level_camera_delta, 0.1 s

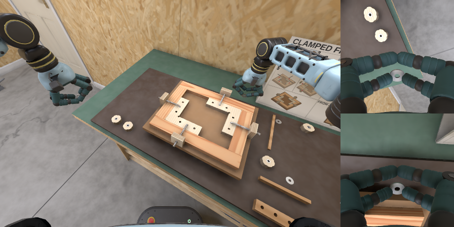R 347 467 479, -1 100 0, 90 1 -44, 0, tips 19 -6 108, 19 7 108, -19 14 109, -19 -15 110. L -303 350 328, 16 99 -1, -82 13 -56, 0, tips 19 6 108, 19 -7 108, -19 -14 109, -19 15 110. Base. Head 0 52. Camera 528, 0 79 61, 100 0 0

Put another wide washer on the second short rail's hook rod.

R485474484501469507500t500501500i500498499m500496498r500504498 L525511505490457488500t500499499i500502499m500504498r500496498 B500500500 E500500
